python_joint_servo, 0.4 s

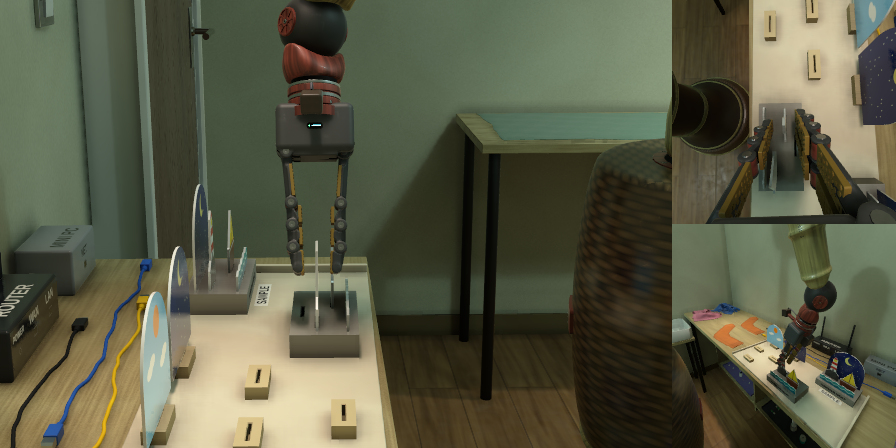R joints 9 21 34 101 35 39 36, 494 27 866, -10 38 -92, 97 25 -1, 30. Torso joints 252. Camera 224 1126 1208, 21 -94 -26, -98 -22 0
arm.servo_j([0.158, 0.374, 0.587, 1.765, 0.608, 0.676, 0.635])
arm.gripper.move(0.030)
torso.move(0.252)

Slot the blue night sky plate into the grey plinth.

arm.servo_j([0.162, 0.358, 0.575, 1.773, 0.593, 0.693, 0.650])
